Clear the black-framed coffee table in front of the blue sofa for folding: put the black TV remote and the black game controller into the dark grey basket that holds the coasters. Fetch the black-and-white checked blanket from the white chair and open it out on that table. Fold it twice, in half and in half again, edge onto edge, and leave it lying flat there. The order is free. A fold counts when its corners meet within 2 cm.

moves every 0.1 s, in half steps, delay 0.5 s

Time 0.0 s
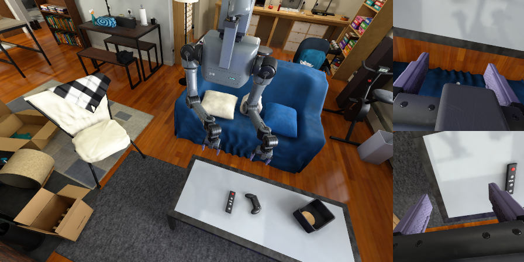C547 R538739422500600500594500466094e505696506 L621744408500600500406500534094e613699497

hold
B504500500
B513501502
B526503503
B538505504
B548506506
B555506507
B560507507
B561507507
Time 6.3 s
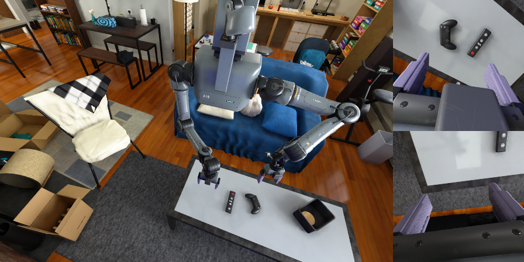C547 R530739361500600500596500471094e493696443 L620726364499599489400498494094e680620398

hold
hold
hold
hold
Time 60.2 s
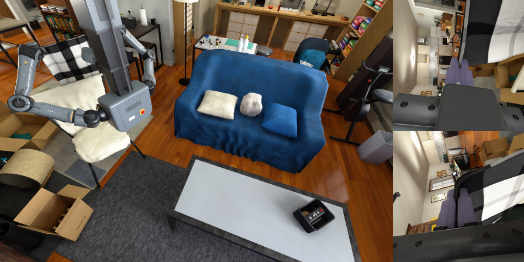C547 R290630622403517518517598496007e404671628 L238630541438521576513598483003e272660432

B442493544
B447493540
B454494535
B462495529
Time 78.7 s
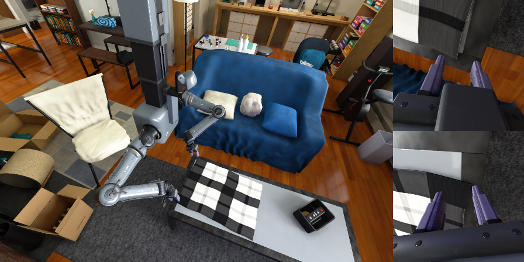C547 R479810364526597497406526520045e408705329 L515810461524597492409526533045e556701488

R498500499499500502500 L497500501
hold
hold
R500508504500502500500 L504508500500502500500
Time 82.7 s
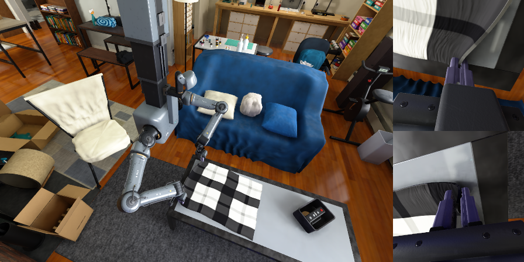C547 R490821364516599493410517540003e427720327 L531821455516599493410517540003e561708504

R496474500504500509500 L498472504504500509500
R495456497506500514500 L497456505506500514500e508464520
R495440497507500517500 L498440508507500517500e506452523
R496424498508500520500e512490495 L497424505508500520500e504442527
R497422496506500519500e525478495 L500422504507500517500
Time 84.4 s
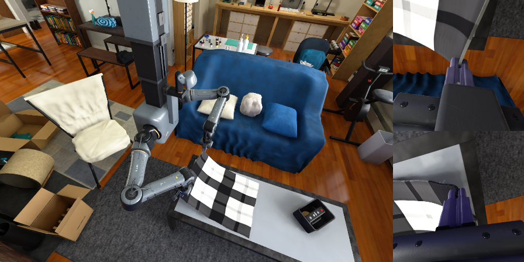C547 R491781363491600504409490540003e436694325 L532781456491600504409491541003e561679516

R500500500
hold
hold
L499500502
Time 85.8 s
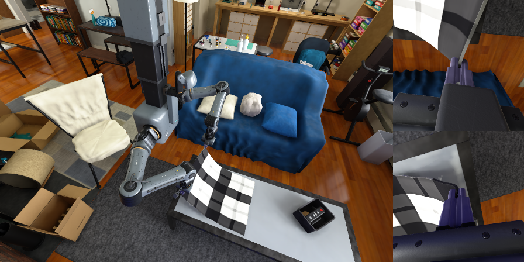C547 R492772362488599506410486540003e440686325 L534772456487599505410486540003e562675518

B561499500
B559499500
B555499499
B547500499
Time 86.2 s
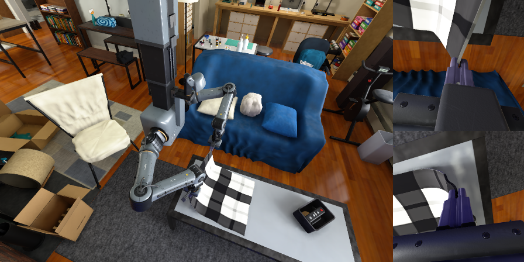C547 R509771355488599506410486540003e459686317 L551771448487599505410486540003e581675510

B537500500
B525500500
B512500500
hold
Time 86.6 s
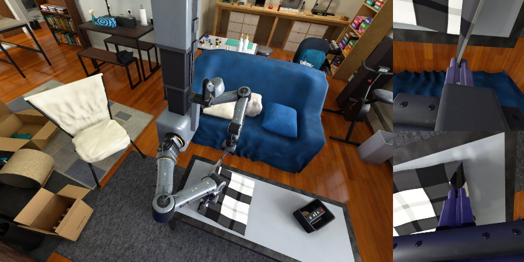C547 R535771344488599506410487540003e483686307 L576771438487599505410486540003e606675499

hold
hold
hold
hold
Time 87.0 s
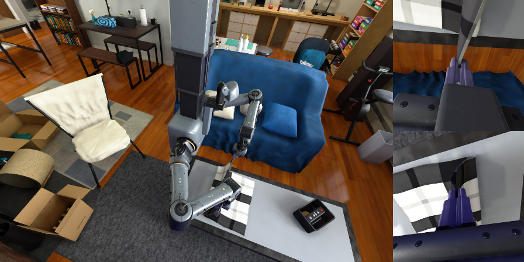C547 R549771339488599506410487541003e495686302 L591771432487599505410486541003e617675495

hold
hold
hold
hold
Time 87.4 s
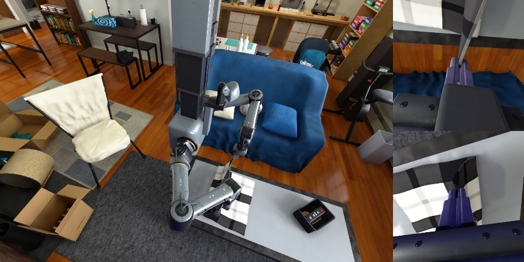C547 R548771339488599506410486541003e494686303 L590771433487599505410486541003e617675495

R500500500 L500500500
hold
hold
hold
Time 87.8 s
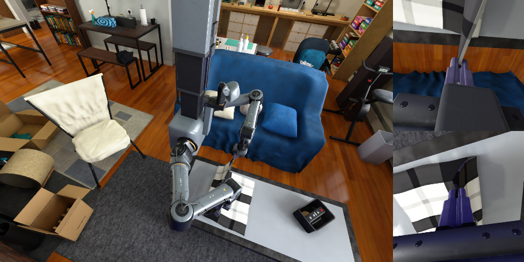C547 R548771339488599506410486541003e494686303 L590771432487599505410486540003e617675495

hold
hold
hold
hold
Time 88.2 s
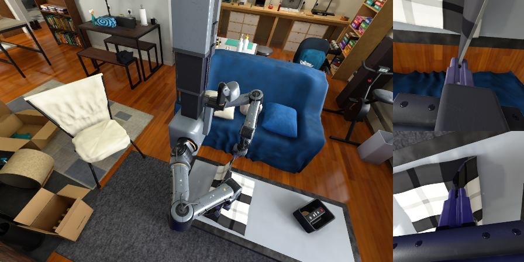C547 R548771339488599506410486541003e494686303 L590771432487599505410486540003e617675495

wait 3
R509506487e504494500 L507506490
R524514472e516486504 L516514477
R541528465e533488506 L532530469
R550544465500498500500 L545544469500498500500
R556556470 L554554474
R556560475500500500500 L558560476
R555560476499500502500 L557562477500500500500
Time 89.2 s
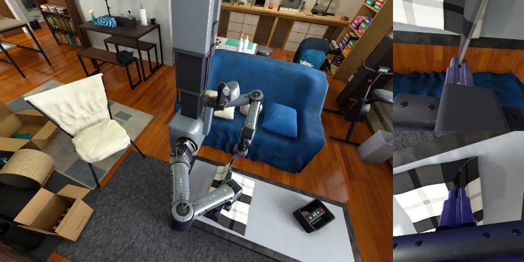C547 R551773336487599506410486540003e496684303 L591773430487599506410486540003e617676492

R555560476 L555560476
R554558478 L554558478500498500500e499532468
R551556479 L553556480e493532461
R549556478500498500500 L551556479500500500500
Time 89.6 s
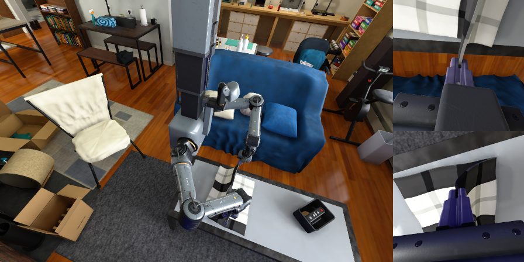C547 R562785329487599506409485540003e508686304 L603784424487599506409486540003e618683486

R548554477e549540518 L549554480
R544548480 L546548481
R540546483 L543546482
R538542483 L538542483
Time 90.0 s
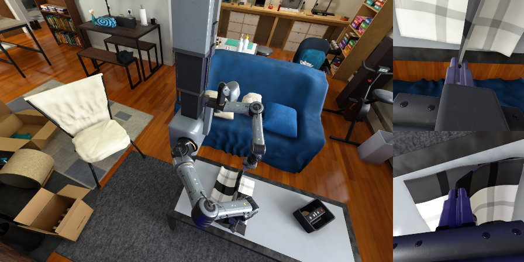C547 R574798324486599506409485540003e522691308 L614797419486599506409485539003e617691478

R537540485e536540523 L536540487
R531534487e530540520 L533534488
R523530490 L527530487e487542473
R521526490 L521528490502498501500
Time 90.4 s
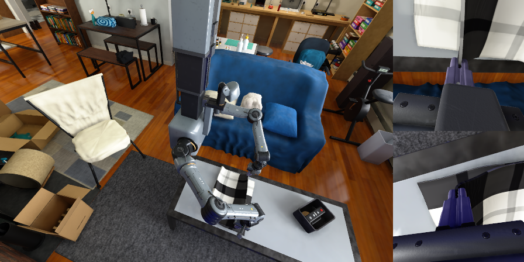C547 R586810319486599507409484539003e533699313 L626810414486599506409485539003e615700470

R518524491 L519524494
R515518492 L516516495
R512512495 L512512495
hold
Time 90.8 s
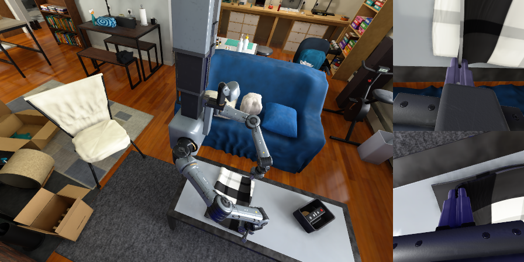C547 R592817317486599506409485539003e540707318 L632817411486599506409485539003e612708464

hold
hold
hold
hold
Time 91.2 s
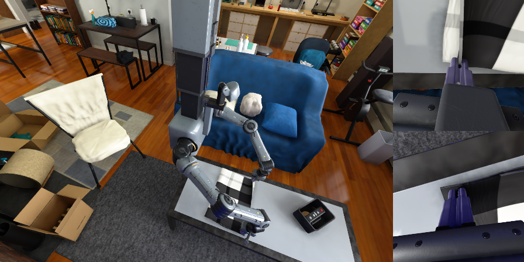C547 R595821316486599506409485539003e544710321 L635821410485599506409484538003e609713459

R500502500500500500537 L502500501500500500537
hold
hold
hold
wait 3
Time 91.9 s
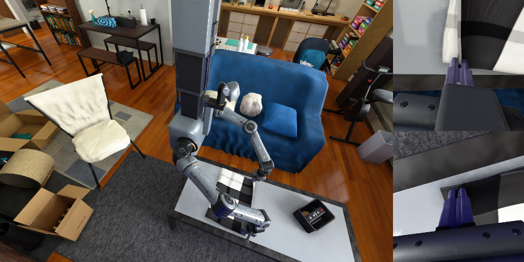C547 R595821316486599507409485539007e544711321 L635821410485599506409484539003e609713459

L498500499
R501498498
R506494496499500497500 L505496498497500496500
R512488495496500494500 L512488495497500492500
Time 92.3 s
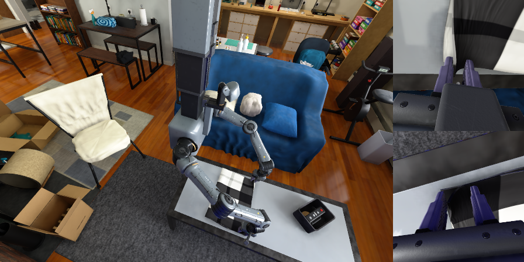C547 R595821315486599506409485539040e544711321 L636821410485599506409484538035e609713459

R517470493495500488500 L517468493495500488500
R520448492494500486503 L520450492494500486503
R516432504496502487500 L518434496496502487500
R510430521496504491506 L513430502497506489506
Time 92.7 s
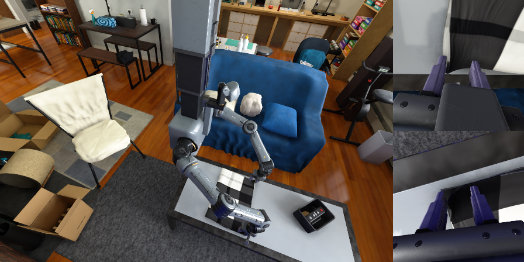C547 R595821315487599506409486539040e544710321 L636821410486599505409485539040e609713460

R504452549497510496500 L511450513497510496500
R500478579502516501503 L511478522502514501509
R499496598504518505500e519500512 L510496528504518505500
R497506606506520505503e528506516 L510504528504520506503
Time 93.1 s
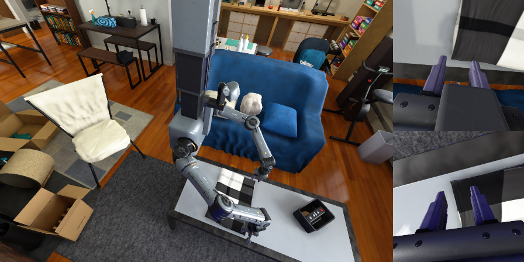C547 R599808315497600502408497540046e538703316 L640808408497600501408497540040e613704465

R498508609506520505500e530510520 L511508531504520506500
R496508608504520506503 L511508531506520505503
R496508608504520506500 L511508531506522505500e502512501
R496508608506520505504 L510506528504522506503e504514506
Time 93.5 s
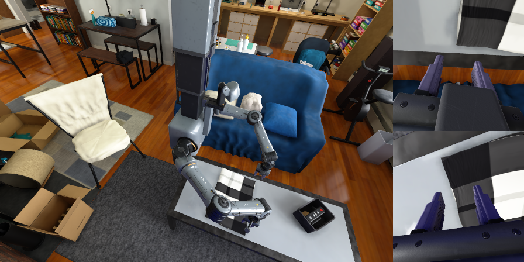C547 R600804330497600502413496549049e537700316 L642804412497600502413496549049e615698469

R495508610506522505500 L510508532504520506500e501508507
R498506609505522507500 L511508531504520505500e501510503
R498508605505520507500 L512508529504520505500
R498506596504518505500 L510506525504518505500
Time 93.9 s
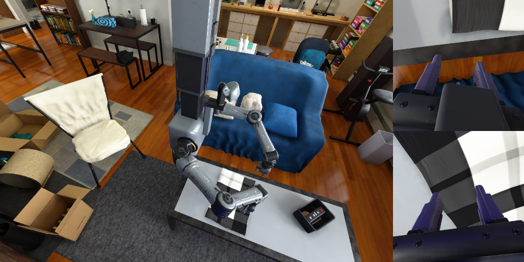C547 R599805354494600506422491562055e544704321 L645805419493600507422491562055e615699470

R497506571503514504500 L506504519503514504500
R500504545502508501500 L503504513501508503503
R501502521502504501500 L504502506502504501500
hold
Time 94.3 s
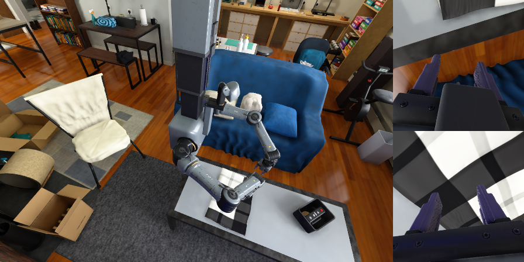C547 R598807379490599511434485573059e553708329 L647807426490599511434485573058e615701471

hold
L500500500500500500503
hold
hold
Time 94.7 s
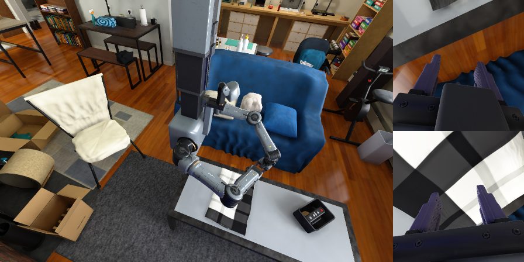C547 R598808390490599514440483578059e556711334 L648808429489598514440483578058e615702470

hold
B500500498
B501502492
B502504483
